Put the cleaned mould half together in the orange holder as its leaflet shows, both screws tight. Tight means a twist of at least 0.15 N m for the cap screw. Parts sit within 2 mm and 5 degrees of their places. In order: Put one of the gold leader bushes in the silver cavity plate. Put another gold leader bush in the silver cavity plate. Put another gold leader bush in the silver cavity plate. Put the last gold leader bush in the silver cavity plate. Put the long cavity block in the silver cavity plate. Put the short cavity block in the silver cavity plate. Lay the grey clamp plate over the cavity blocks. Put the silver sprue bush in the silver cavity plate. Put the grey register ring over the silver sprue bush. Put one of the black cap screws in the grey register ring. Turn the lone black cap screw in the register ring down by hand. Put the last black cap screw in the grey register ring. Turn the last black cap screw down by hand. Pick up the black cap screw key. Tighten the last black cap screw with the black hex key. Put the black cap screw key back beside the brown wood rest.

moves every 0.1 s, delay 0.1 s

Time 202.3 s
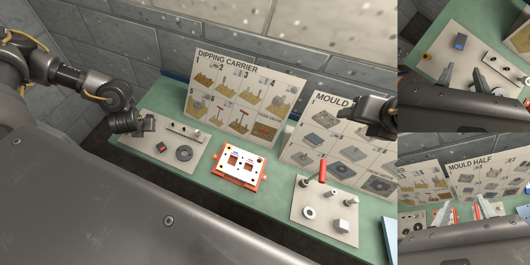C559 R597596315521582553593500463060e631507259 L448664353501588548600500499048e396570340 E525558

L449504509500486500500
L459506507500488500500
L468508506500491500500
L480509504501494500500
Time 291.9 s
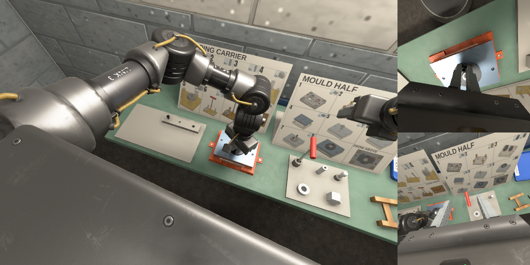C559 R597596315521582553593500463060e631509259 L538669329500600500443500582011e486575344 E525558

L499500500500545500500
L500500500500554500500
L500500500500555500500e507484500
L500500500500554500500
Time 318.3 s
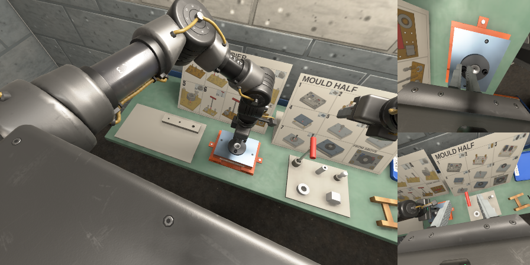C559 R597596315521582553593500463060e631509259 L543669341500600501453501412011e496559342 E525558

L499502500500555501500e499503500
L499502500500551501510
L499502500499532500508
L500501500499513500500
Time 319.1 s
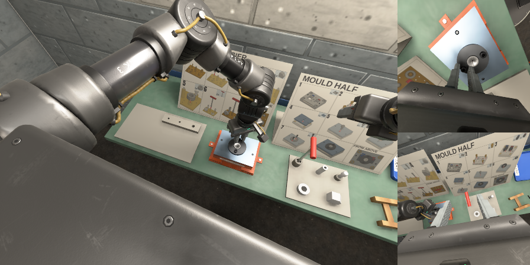C559 R597595315521582553593500463060e631508259 L543669341500600500406500466019e496558341 E525558

L499500500500447500500
L499500500500445500500
L500500500500446500500
L500500500500446500500
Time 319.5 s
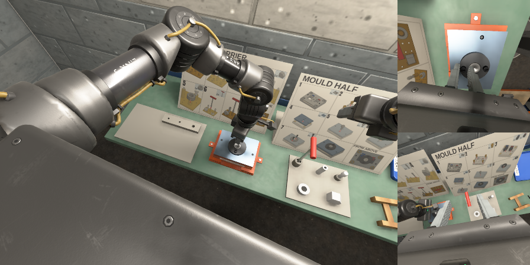C559 R597595315521582553593500463060e631508258 L543669341500600500456500410019e493564342 E525558

L500500500501446500500
L500500500501446500500
L500500500500445500500
L500500500500445500500
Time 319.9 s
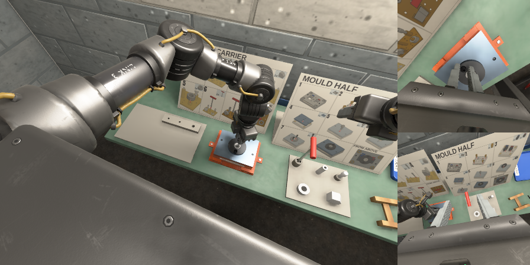C559 R597595315521582553593500463060e631508259 L543669341500600501533501406019e490570343 E525558

L499500500500445500500
L499500500500446500500
L500500500500445500500e498503499
L500500499500445500500e499498500
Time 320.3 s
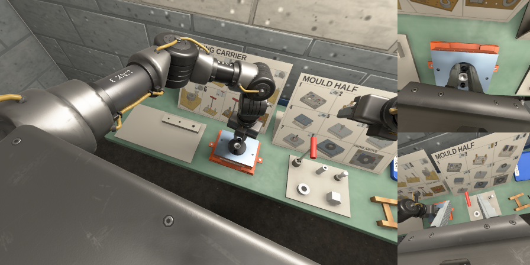C559 R597595315521582553593500463060e631508259 L543669341500600500591500459019e488576342 E525558

L501499500501446500500e501498500
L500500500501446500500e500500500
L500499500500445500500e500500500
L500500500500445500500e499498500
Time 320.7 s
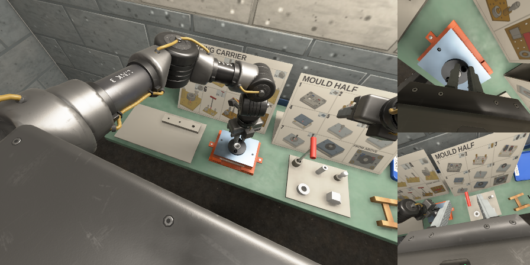C559 R597596315521582553593500463060e631509259 L543669341500600501593500537019e488576342 E525558

L500500500500445500500e499499500
L500499499500446500500e500500500
L500500499500445500500e499499500
L500500500500445500500e498500500
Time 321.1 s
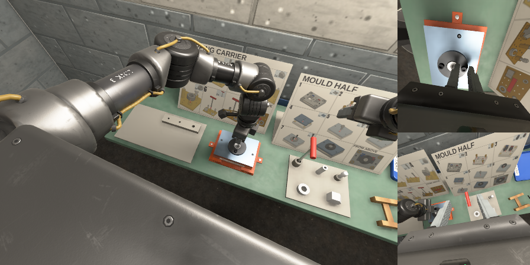C559 R597595315521582553593500463060e631508259 L543668341500600500538500593019e488576342 E525558

L500500500500444500500e499498500
L499500500500444500500e499500500
L500499500500445500500e500500500
L500500500500449500500
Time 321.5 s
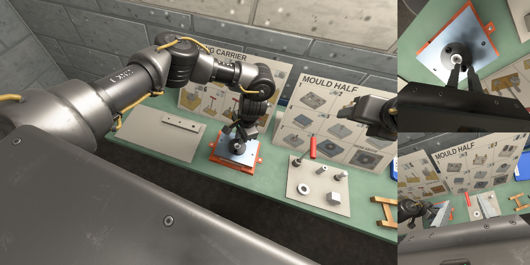C559 R597596315521582553593500463060e631509259 L543669341500600500459500591019e488576342 E525558

L500500500500468500500
L500500500500488500500
L500500500500498500500
L500500499500500500480
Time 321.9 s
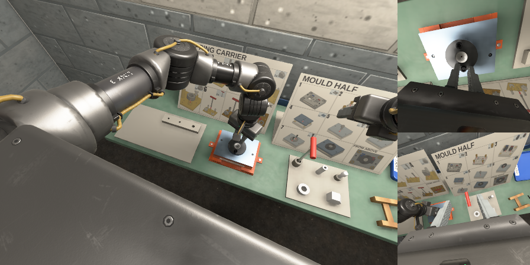C559 R597595315521582553593500463060e631508259 L543668341499600500427499569019e487578342 E525558

hold
hold
hold
hold
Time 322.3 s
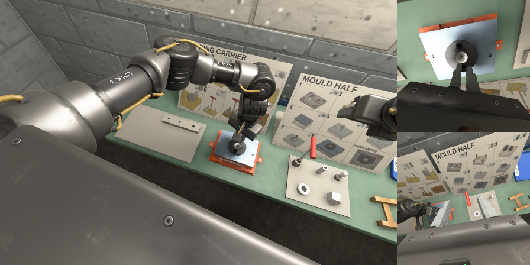C559 R597595315521582553593500463060e631508259 L543668341499600500427499569011e488578342 E525558

hold
L500500500500522500500
L500500500500545500500e503487502
L500500500500554500500
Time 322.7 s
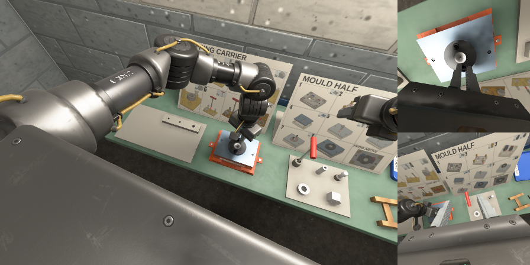C559 R597595315521582553593500463060e631508259 L543668341500600500444499583011e488577342 E525558

L500500500500554500500
L500500500500555500500
L500500500500555500500e506484501
L500500499500554500500
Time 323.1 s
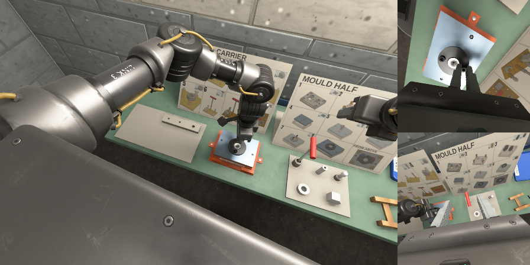C559 R597596315521582553593500463060e631509259 L543669341500600500521500598011e489571343 E525558

L500500499500554501500
L500500499500555501500
L500500499500555500500e509485498
L500500499500555500500
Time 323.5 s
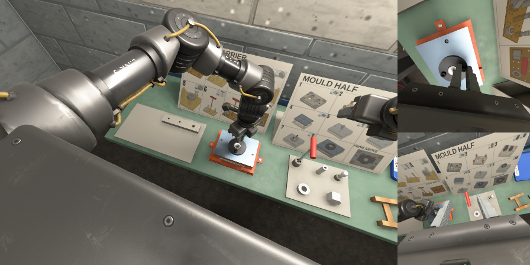C559 R597595315521582553593500463060e631508259 L543668341500600501585500553011e492565343 E525558

L500500499500555500500
L500500499500554501500e505492497
L500500499500555501500e503498498
L500500499500554500500e500500500
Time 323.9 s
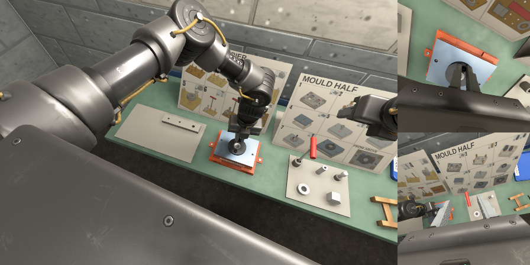C559 R597596315521582553593500463060e631509259 L543669341500600501597501475011e495560341 E525558

L500500499500555500500e498502501
L500500499500555500500e500502501
L499500499499554501500e499501500
L499500499500554501500e499502500
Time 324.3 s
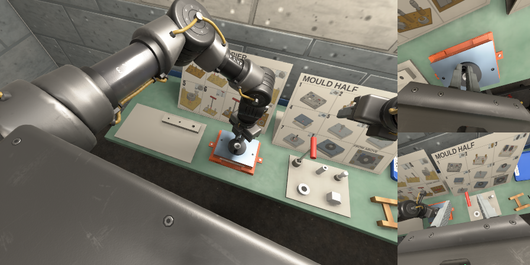C559 R597595315521582553593500463060e631508259 L543668341500600501549501413011e495559342 E525558

L499500499500555500500
L499500499500555500500e501498500
L499500499500554501500e499502500
L499500500500554501500e500502500
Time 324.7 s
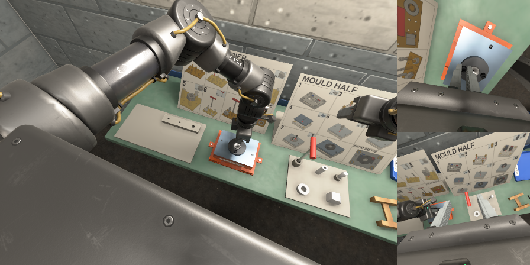C559 R597596315521582553593500463060e631509259 L543669341500600501471501404011e495559341 E525558

L499500500499555501500e501499499
L499500500500555501500e499502500
L499500500500550501510
L500500500500533500508
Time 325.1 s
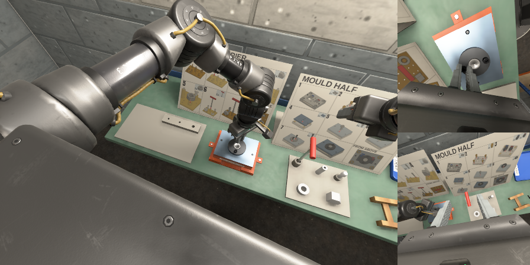C559 R597596315521582553593500463060e631509259 L543669341500600501412500453011e495560342 E525558

hold
hold
L500499500500496500500
L500499500500478500500
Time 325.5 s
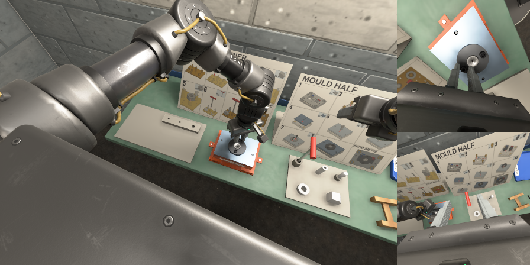C559 R597596315521582553593500463060e631509259 L543669341500600501404500471019e496559341 E525558

L500500500500457500500
L500500500500447500500
L499500500500446500500
L499500500500445500500
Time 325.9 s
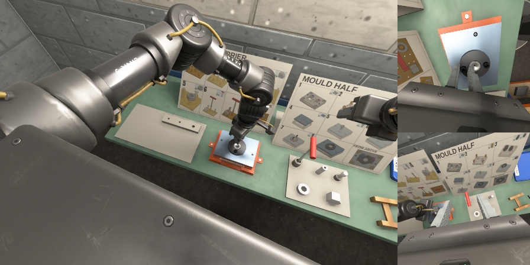C559 R597596315521582553593500463060e631509259 L543669341500600501438500421019e494563342 E525558

L500500500500445500500
L500500500500446500500
L500500500500446499500
L500501500500446499500
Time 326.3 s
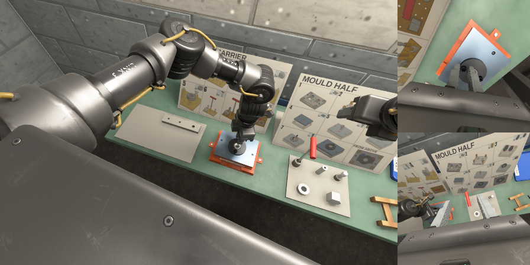C559 R597596315521582553593500463060e631509259 L543669341500600500514500401019e491569343 E525558

L500501500500445500500
L500500500500446500500
L500500499500446500500e497509499
L500500499500445500500e500504499
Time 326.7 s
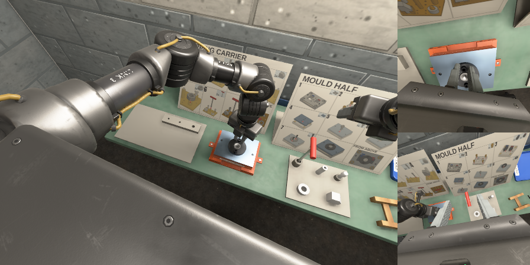C559 R597596315521582553593500463060e631509259 L543669341500600500581500442019e488575343 E525558

L500499500501445500500e502501499
L500499500501446500500e500499500
L500500500500446500500e501498500
L500500500500445500500e499499500
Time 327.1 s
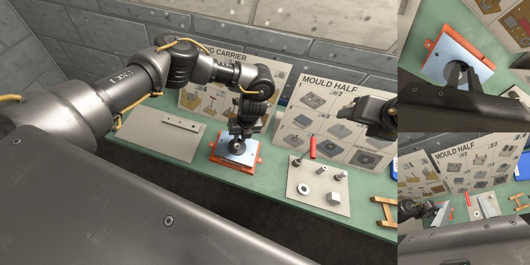C559 R597596315521582553593500463060e631509259 L543669341500600501598500518019e488576342 E525558

L500500500500445500500e499499500
L499500499500446500500e500500500
L500500500500445500500e500502499
L500500500500446500500e499498500
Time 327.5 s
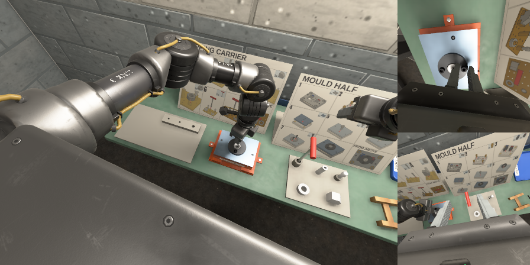C559 R597596315521582553593500463060e631509259 L543669341500600501555500584019e488576342 E525558

L500500500500446499500e499499501
L500499500500446500500e500500500
L500500500500444500500e499499500
L500500500500445500500e500502499
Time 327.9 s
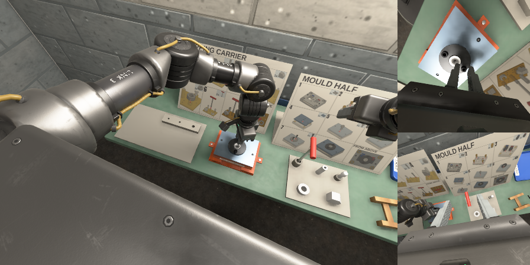C559 R597596315521582553593500463060e631509259 L543669341500600500478499598019e488576342 E525558

L500500499500449500500
L499500500500468500500
L499500500
L500500500500498500500
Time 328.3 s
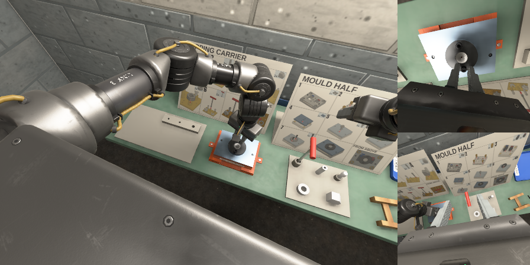C559 R597596315521582553593500463060e631509259 L543669341499600501428499569019e487579342 E525558

L500500500500500500480
L500500500
hold
hold
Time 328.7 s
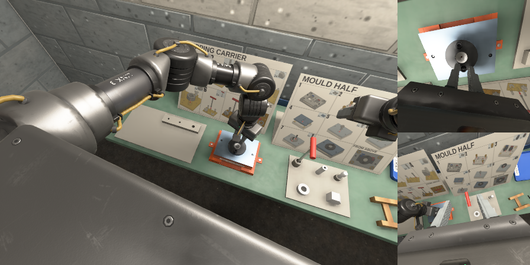C559 R597596315521582553593500463060e631509259 L543669341499600500427499569013e487579342 E525558

hold
hold
hold
hold
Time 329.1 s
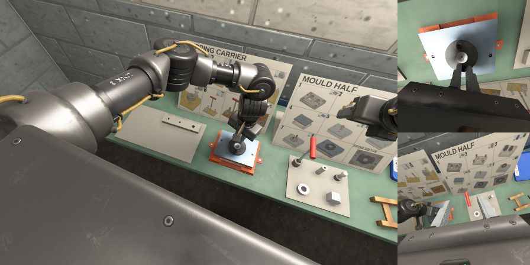C559 R597596315521582553593500463060e631509259 L543669341499600500427499569011e487579342 E525558

L500500500500522500500e501492502
L500500500500545500500
L500500500500554500500
L500500500500554500500
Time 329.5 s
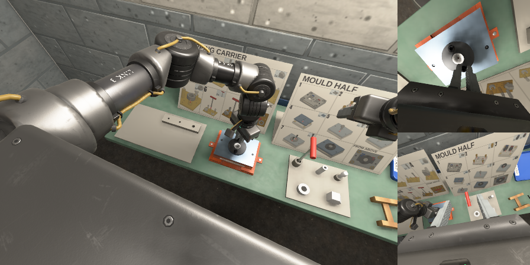C559 R597596315521582553593500463060e631509259 L543669341500600501461499592011e488576343 E525558

L500500500500555500500e506484501
L500500500500554500500
L500500499500555500500
L500500499500555501500
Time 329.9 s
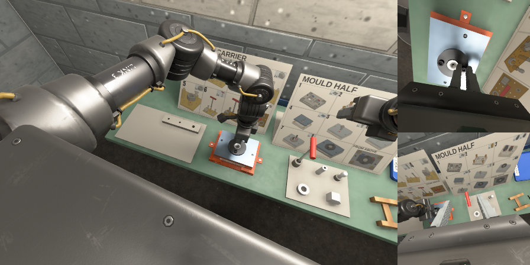C559 R597596315521582553593500463060e631509259 L543669341500600500539499592011e490570343 E525558

L500500499500555501500
L500500499500555500500e510482498
L500500499500555500500
L500500499500554501500
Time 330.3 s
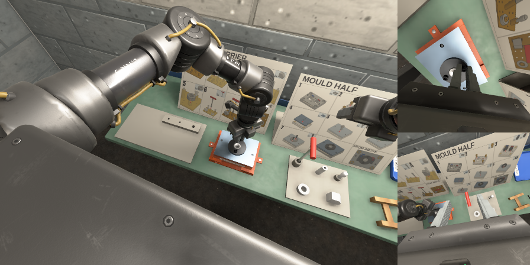C559 R597596315521582553593500463060e631509259 L543669341500600500594500534011e493564342 E525558

L500500499500554501500e504494498
L500500499500554500500e501499500
L500500499500554500500e499499500
L500500499500554500500e500500500
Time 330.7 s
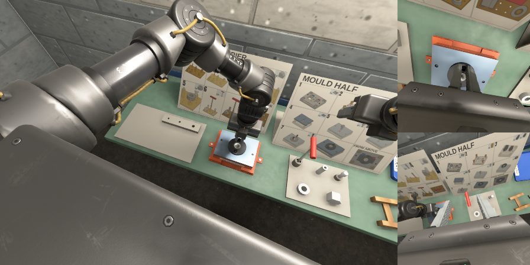C559 R597595315521582553593500463060e631509258 L543669341500600501590500457011e495560341 E525558

L500500499500555500500e499502501
L500500499500555501500e498502500
L499500499500555501500e501499499
L499500499500554501500e501499499
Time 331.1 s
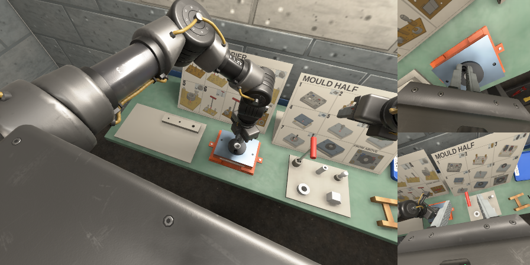C559 R597595315521582553593500463060e631508258 L543669341500600501532501405011e495560342 E525558

L499500499500555501500e499501500
L499500499499555500500e500501501
L499500500499554500500e501498500
L499500500500554501500e502500499
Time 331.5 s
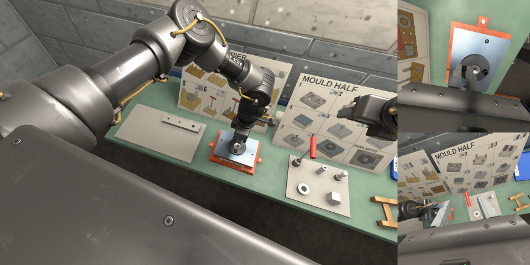C559 R597596315521582553593500463060e631509259 L543669341500600501453501412011e495560342 E525558

L499500500500555501500e502500499
L499500500500551501510e501498499
L500500500500532500508
L500499500500512500500
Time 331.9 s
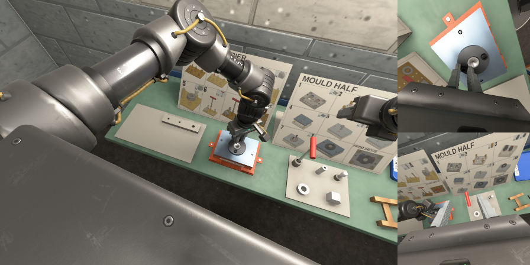C559 R597596315521582553593500463060e631509259 L543669341500600501406500467021e496559341 E525558

hold
L500500500500496500500
L500500500500477500500
L500500500500457500500
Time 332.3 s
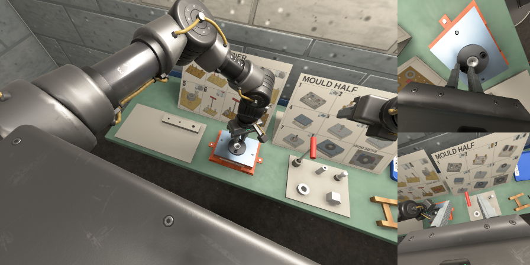C559 R597596315521582553593500463060e631509259 L543669341500600501406500466019e496559341 E525558

L500500500500447500500
L499500500500446500500
L499500500500446500500
L500500500500445500500
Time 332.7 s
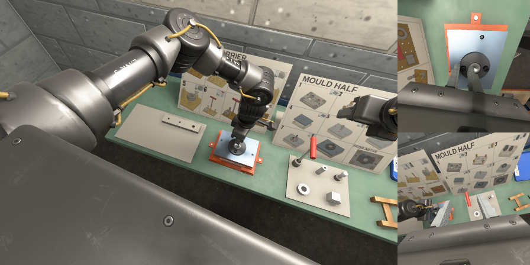C559 R597596315521582553593500463060e631509259 L543669341500600500455500411019e493565342 E525558

L500500500500445500500
L500500500501446499500
L500500500501445499500
L500500500500446500500
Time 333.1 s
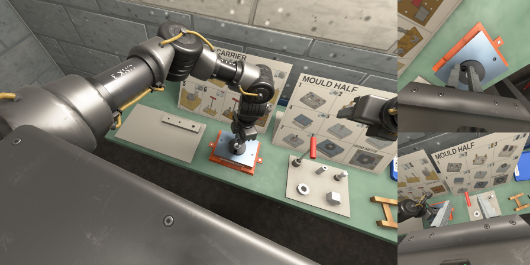C559 R597596315521582553593500463060e631509259 L543669341500600501534501406019e489571343 E525558

L500500500500446500500
L500500499500446500500e498508499
L500500499500445500500e499504499
L500499500500445500500e500499500
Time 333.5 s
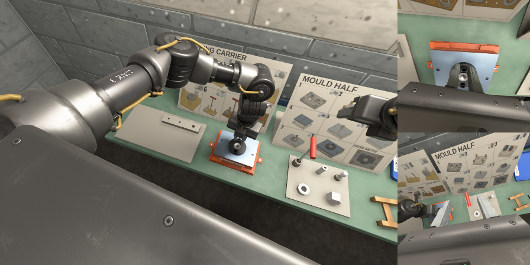C559 R597596315521582553593500463060e631508259 L543669341500600500591500459019e488576342 E525558

L500500500500446500500e500500500
L500500500500446500500e500500500
L500500500500445500500e501499500
L500500500500446500500e499499500
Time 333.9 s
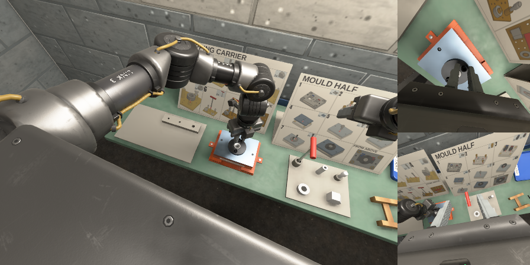C559 R597596315521582553593500463060e631509259 L543669341500600500593500538019e488576342 E525558

L500500500500445500500e500499500
L500500500500445500500e499500500
L500499500500446500500e500500500
L500500499500445500500e499499500
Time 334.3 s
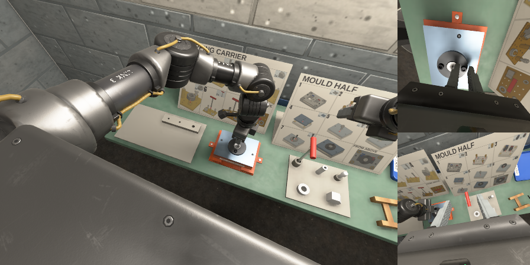C559 R597596315521582553593500463060e631509259 L543669341500600500538500593019e488576342 E525558

L500500500500445500500e499500500
L500500500500445500500e500500500
L500499500500445500500
L500499500500449500500e499499500
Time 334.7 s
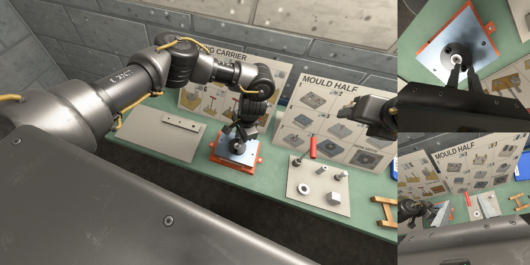C559 R597595315521582553593500463060e631508259 L543669341500600500459500591019e488576342 E525558

L499500500500467500500
hold
L500500499500498500500
L500500500500500500480
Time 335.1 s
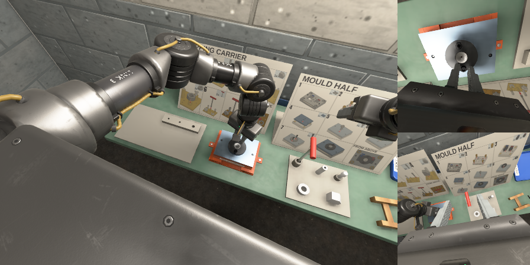C559 R597596315521582553593500463060e631509259 L543669341500600500427500569019e488577342 E525558

hold
hold
hold
hold
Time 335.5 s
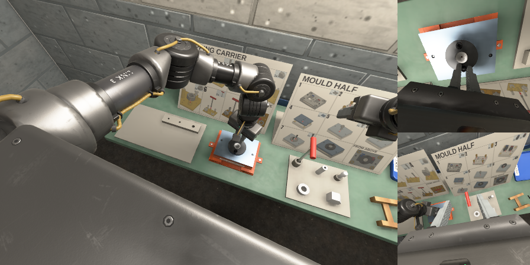C559 R597596315521582553593500463060e631509259 L543669341500600500427500569012e488577342 E525558

hold
hold
hold
L500500500500522500500
